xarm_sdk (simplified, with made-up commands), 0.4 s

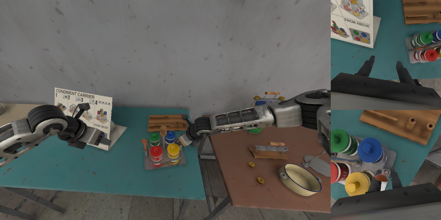R 464 -186 72, 39 20 -90, 45 -89 0, 24. L 465 173 188, 38 -19 -90, -47 -88 -2, 60. Base. Camera 125 -20 558, 78 -18 -60, -23 -97 0
right.set_servo_cartesian([463.9, -185.6, 72.1, -179.8, -26.0, 26.7])
right.set_gripper_position(185)
left.set_servo_cartesian([465.3, 172.8, 187.6, -178.9, -25.2, -28.5])
left.set_gripper_position(465)
base.move(0.0, 0.0, 0.0)

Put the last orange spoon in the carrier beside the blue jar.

right.set_servo_cartesian([456.6, -189.2, 89.5, -179.8, -25.9, 26.6])
left.set_servo_cartesian([465.1, 172.8, 188.0, -178.9, -25.2, -28.5])
